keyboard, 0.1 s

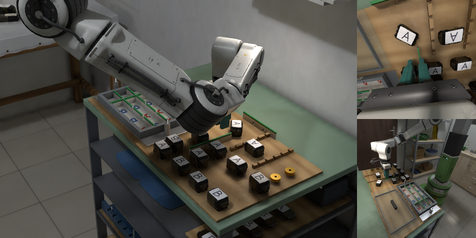R 135 794 1297, 0 100 0, 54 0 -84, 16. Base. Camera 871, 0 52 86, 100 -1 0

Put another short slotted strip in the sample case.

> d1 s2
